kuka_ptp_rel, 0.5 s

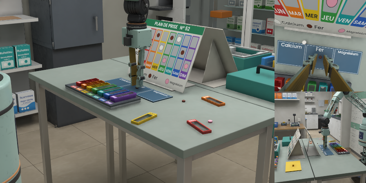R joints -20 56 91 0 33 20, 833 288 40, -1 0 -100, -1 -100 0, 28. Torso joints 262. Base. Camera -242 -1112 546, 58 76 -30, 79 -61 -1

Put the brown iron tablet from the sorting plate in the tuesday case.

PTP_REL {A1 0.06, A2 0.44, A3 0.28, A4 0.16, A5 -1.04, A6 -0.19}
GRIP(12.7)
